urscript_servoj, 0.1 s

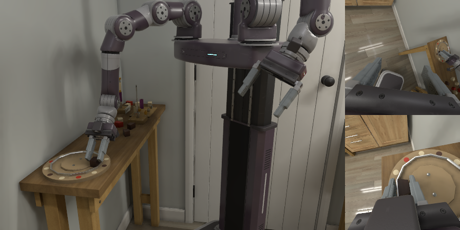R joints -2 90 6 78 -46 -44 5, 555 -62 43, 53 52 -67, 70 -72 0, 33. L joints 69 10 45 117 81 37 51, 271 375 283, 55 -21 -81, 20 -91 37, 94. Torso joints 939. Base. Camera 845 806 463, -55 -78 -30, -81 58 -1
servoj([-0.0303, 1.5756, 0.1036, 1.3595, -0.8088, -0.7629, 0.0955]) # right
rq_move(166) # right
servoj([1.2113, 0.1820, 0.7912, 2.0475, 1.4066, 0.6372, 0.8815]) # left
rq_move(0) # left
set_torso([0.939])
set_base([0.000, 0.000, 0.0000])

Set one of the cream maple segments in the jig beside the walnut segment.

servoj([-0.0294, 1.4187, 0.1377, 1.5019, -0.7853, -0.7875, 0.0619]) # right
rq_move(135) # right
servoj([1.2128, 0.1823, 0.7914, 2.0475, 1.4057, 0.6376, 0.8807]) # left
set_base([0.000, 0.000, 0.0002])
